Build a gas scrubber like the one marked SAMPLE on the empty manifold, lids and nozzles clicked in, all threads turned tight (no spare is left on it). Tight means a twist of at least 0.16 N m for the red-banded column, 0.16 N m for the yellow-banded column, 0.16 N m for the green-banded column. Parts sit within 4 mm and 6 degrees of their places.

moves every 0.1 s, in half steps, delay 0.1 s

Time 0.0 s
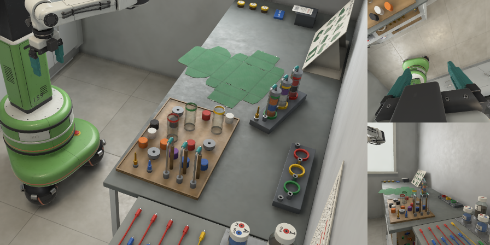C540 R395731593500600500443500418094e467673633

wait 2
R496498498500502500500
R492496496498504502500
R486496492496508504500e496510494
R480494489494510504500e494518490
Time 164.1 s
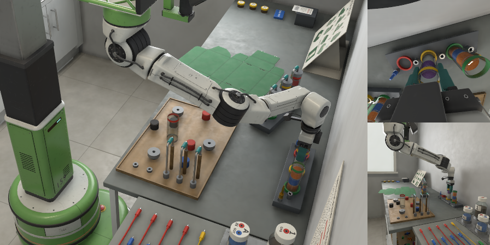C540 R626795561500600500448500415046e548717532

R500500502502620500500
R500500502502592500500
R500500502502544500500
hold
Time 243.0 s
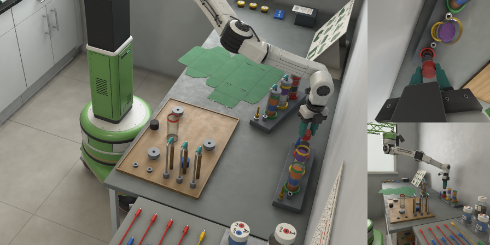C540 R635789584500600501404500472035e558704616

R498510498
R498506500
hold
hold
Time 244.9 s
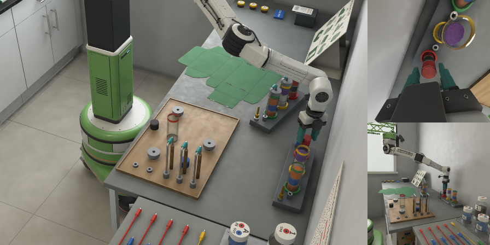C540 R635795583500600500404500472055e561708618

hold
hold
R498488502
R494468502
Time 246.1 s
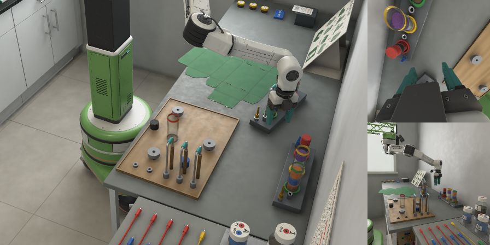C540 R602777589501600499403500477066e524694608

R373480524502508502500
R375484524502508500500
R373488524502510500500e383478534
R373492522500510502500e389474542
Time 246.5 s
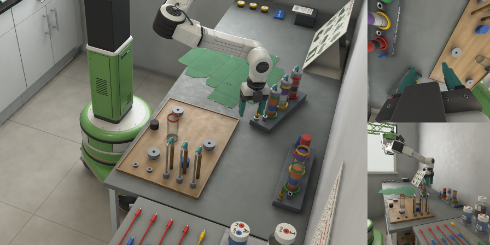C540 R576773594501600500401501483066e498690611

R375496522500508502500e390480550
R375502524502508500500e394482559
R375504524502508500500
R375508524500508500500
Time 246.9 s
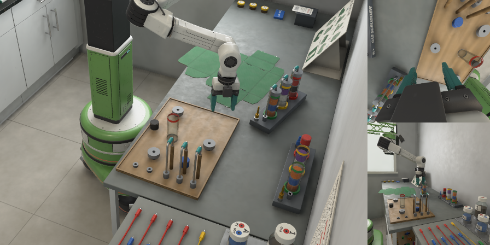C540 R549773599500600500401500490066e474685622

R377516524500508500500
R377518522500508502500e417490581
R381526520502506502500e433492576
R389534520502506500500e442498574
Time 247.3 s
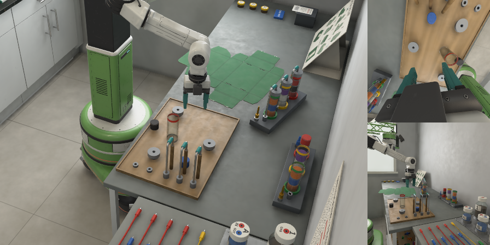C540 R523776604500600499400500495066e455683639

R413540517500504500500
R444544510
R472540505
R488526502500502500500
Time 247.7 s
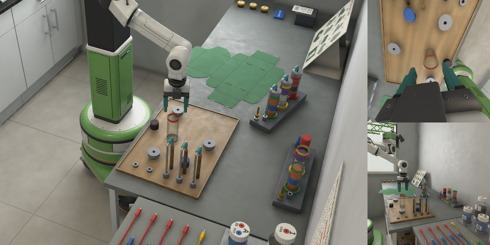C540 R507785607500600500400500498066e445685651

R498514500
R500508500
hold
hold
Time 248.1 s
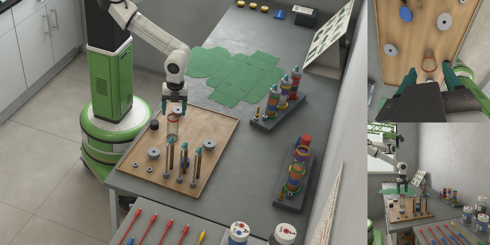C540 R506788607500600500400500498066e445688652

hold
R500516500
R500532500
R500542500
R500544500
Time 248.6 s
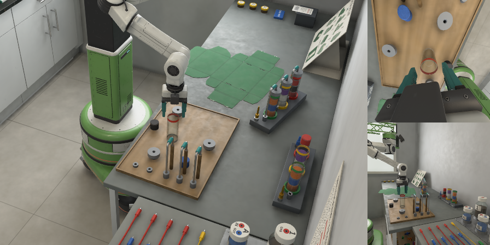C540 R506791607500600500400500499066e445691651

R500540502
R500532500
R500518500
R500506500
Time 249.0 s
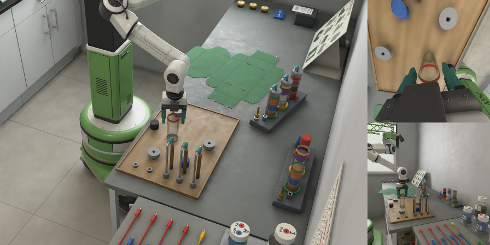C540 R506800607500600500400500498066e446698651

hold
hold
R500500500500500500475
hold
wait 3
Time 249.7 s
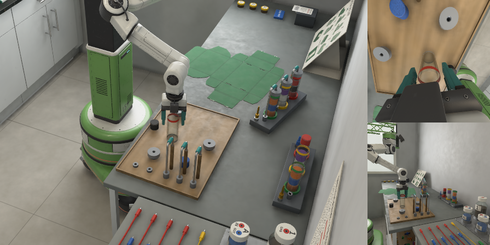C540 R506801607500600500400500498066e446699651

hold
hold
hold
R504488500500498500500
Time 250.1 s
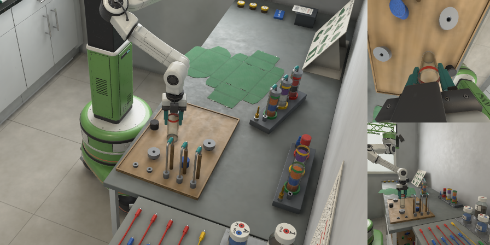C540 R506801607500600500400500498047e446699651

R512468498500494500500
R534452493500482500500e515460470
R566446486500464500500
R593450483500448500500
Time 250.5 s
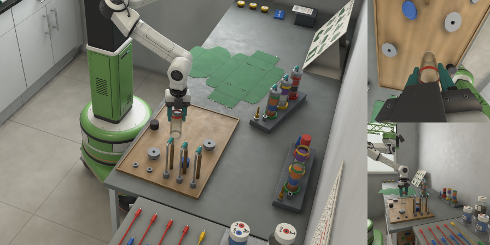C540 R511794606500600500401500489047e447694649

R603456481500438500500
R601462481500434500500
R597468483500432500500
R591472483500432500500e578470437
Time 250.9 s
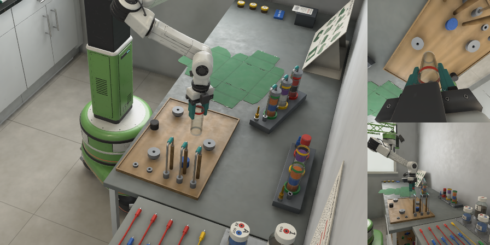C540 R532785602500600500416500446047e459688633

R589474485500432500500
R585476485500432500500
R582478487500432500500
R581476485500432500500
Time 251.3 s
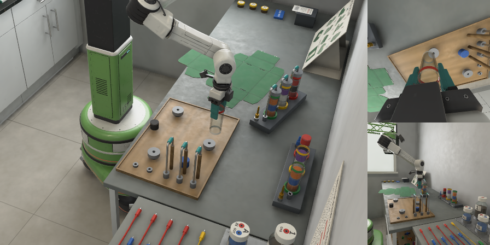C540 R551780599500600500452500412047e475682621

R579476485500430500500
R577476484500430498500e569482472
R576476486500432500500e573484474
R578476487500432500500e569486478
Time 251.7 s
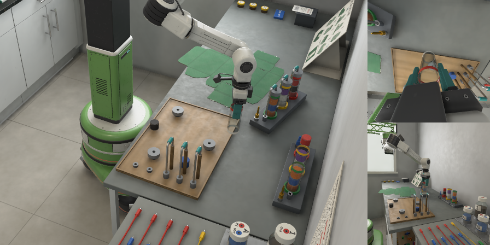C540 R567775596500600500501500400047e490679614

R578476487500432500500e571492480
R577478484500432500500e567496484
R579478485500430498500e568500486
R580478487500430500500e572500488
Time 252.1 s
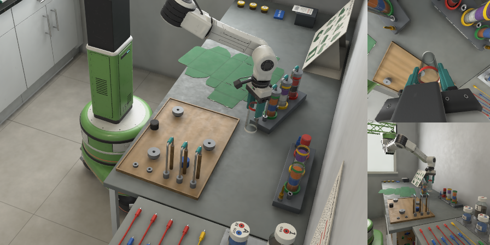C540 R584770593500600500548501413047e505677610

R582476487498432500500e572496492
R585476485498432500500
R585474483500430500500
R591474483500430500500
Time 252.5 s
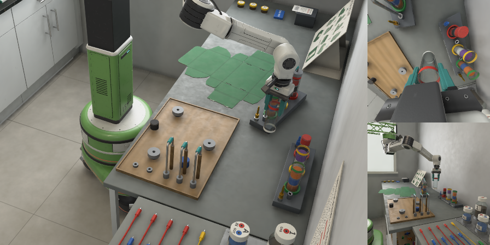C540 R602766590499600500585500447047e521677608

R595476483500432498500e586508505
R599480483500432498500e594508511
R603486481500434500500e607518518
R595500483498446500500e599528521
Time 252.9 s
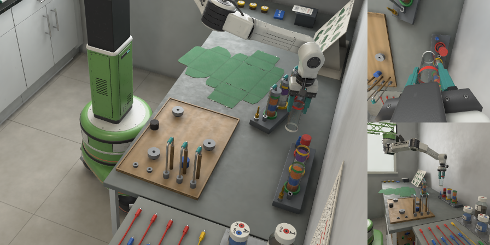C540 R622761586500600500600500494047e539680609

R572516488498462500500e579534521
R540526491498478498500e546528513
R516522497
R502512498500498500500
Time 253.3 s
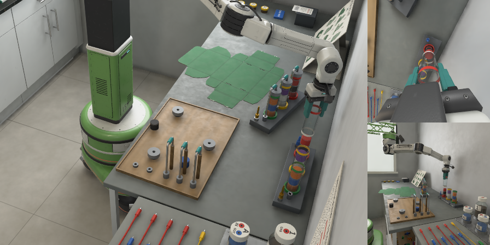C540 R635765584500600500598500519047e556686613

R500504500
R500506500
hold
hold
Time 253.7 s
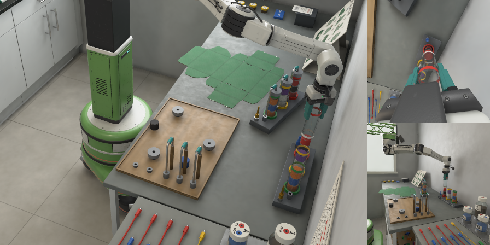C540 R635766584499600500598501519047e557687614

hold
R498514500
R498530498
R500542500
R500542500
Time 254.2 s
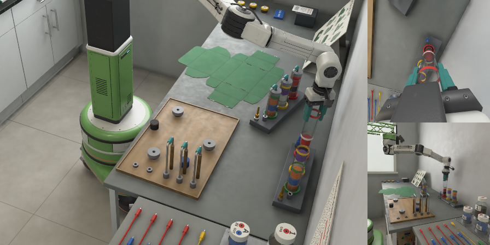C540 R635770583499600500598501519047e558689614

R500542500
R500542500
R500544500e508520506
R500544500
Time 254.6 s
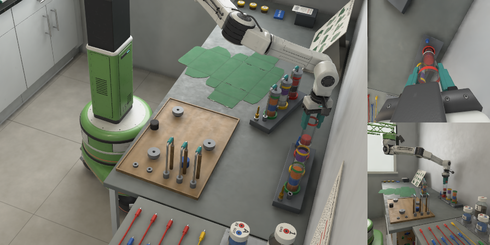C540 R635779583499600500598501519047e559696615

R500542500
R498542500
R498536500
R500528500
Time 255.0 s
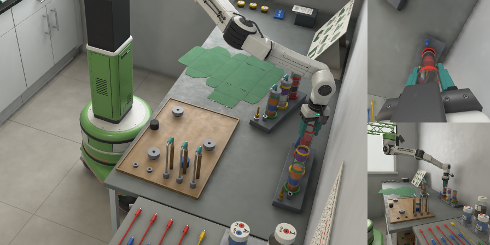C540 R635788583499600500598500519047e561701616

R500520500
R500516502
R498510500
hold
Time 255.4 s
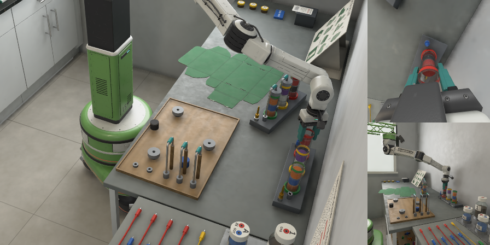C540 R635793583499600500598501519047e562704617

hold
R500504500500532500500e502496502
R500504500500568500500
R500504500500598500500
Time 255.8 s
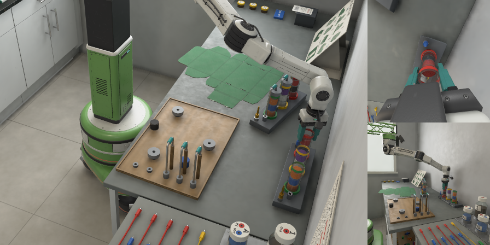C540 R635793583500600500600500504047e562704617

R500504500500612500500e502500500
R500504498500618500500
R500504498500620500500e506498500
R500504498500620500500
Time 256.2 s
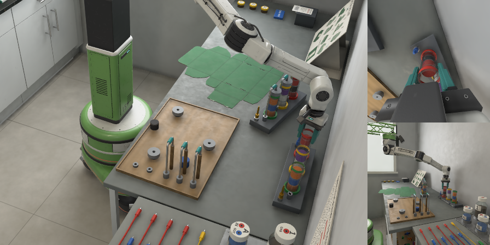C540 R635794583500600500573500431047e562704617

R500504498500620500500e502496502
R500504498500622502500
R500504498500622502500
R500504500500620502500e504500502
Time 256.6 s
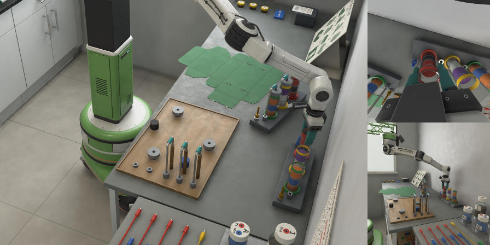C540 R635794583500600501495501400047e563703617

R500504498500620502500
R500504498500620502500e506496504
R500504498500612502500
R500504498500572502500
